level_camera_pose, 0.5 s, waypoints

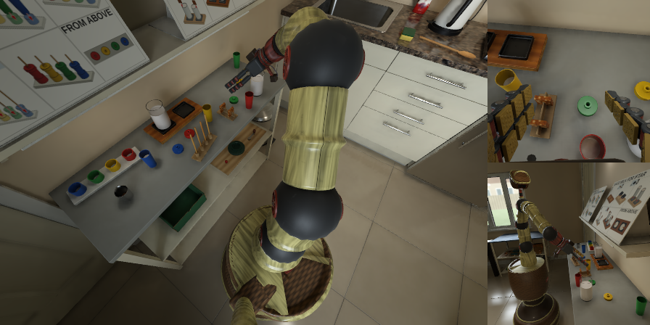R -34 528 742, -61 73 30, 44 0 90, 96. Base. Camera 685, 0 85 52, 100 0 0
R492632435439573530544500590096 B500500500

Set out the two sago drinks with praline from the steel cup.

R531631458437571531544500590096
